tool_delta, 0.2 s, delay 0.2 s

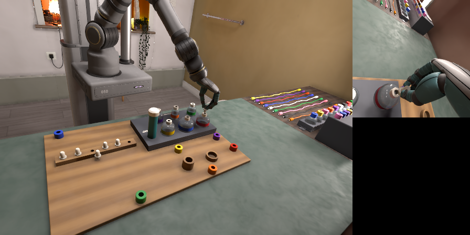R 159 321 651, 0 100 0, 98 0 -18, 3, tips 13 30 104, 17 48 106, 3 43 105. Base. Camera 1177, 7 51 86, 99 -13 0

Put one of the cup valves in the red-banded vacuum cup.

R503500502500501499497t502510497i500491497m500499499 B500500500
